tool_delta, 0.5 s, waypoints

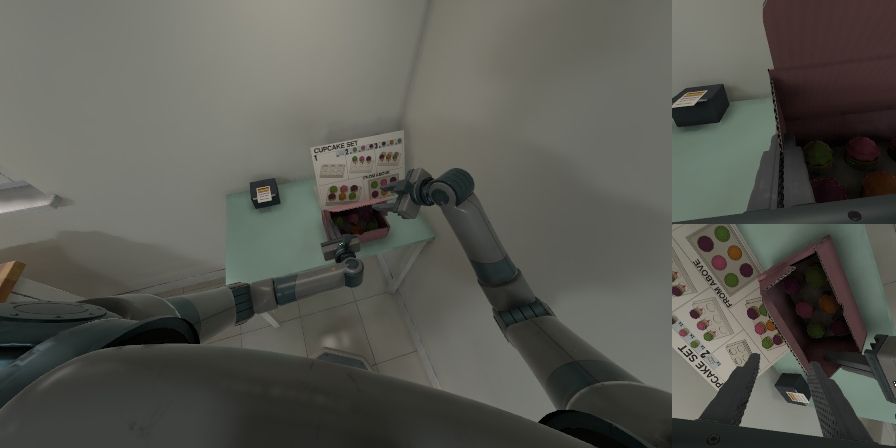R 144 541 487, -41 73 55, -41 40 -82, 57. L -23 720 512, -28 30 91, 96 -2 29, 2. Base. Head 11 54. Camera 825, 0 82 58, 100 0 0

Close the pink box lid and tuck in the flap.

R452470553463503444506 L500500500500500500498 B500500500 E499500
